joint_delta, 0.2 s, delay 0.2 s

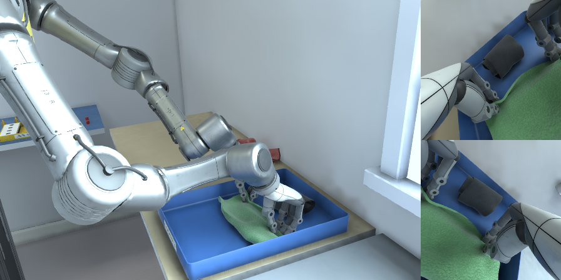R joints 16 39 -35 87 24 -51 33, 612 -354 22, -9 -1 -100, 99 7 -9, 0, tips 16 35 134, 24 49 134, 9 52 135, -11 51 131. L joints 60 -8 -99 47 33 -55 93, 616 -191 24, -9 1 -100, -99 8 9, 0, tips 16 -35 134, 26 -48 134, 9 -52 136, -11 -52 132. Torso joints 924. Base. Camera 198 -1016 571, 32 87 -37, 93 -37 -6

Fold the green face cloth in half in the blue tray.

R449529530612459474533500t503529489i496487493m497490495r500499500 L507558516662419400574500t503472490i494511495m497510495r500499500
